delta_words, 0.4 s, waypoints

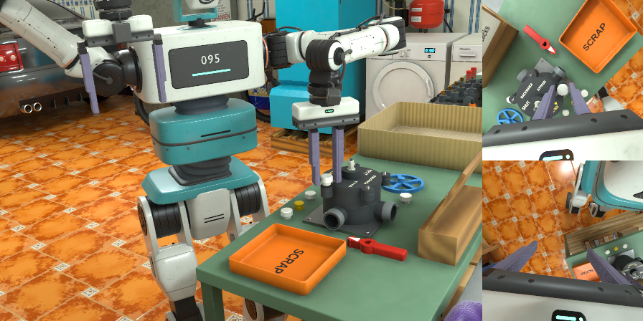R -247 220 1021, 0 100 0, 92 0 40, 128. L 153 413 1007, 0 100 0, -98 0 -19, 35. Camera 528, -2 34 94, 100 7 0

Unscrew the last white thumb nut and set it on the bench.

R right 0 tipaway 0 L right 0 ccw 4 close 35
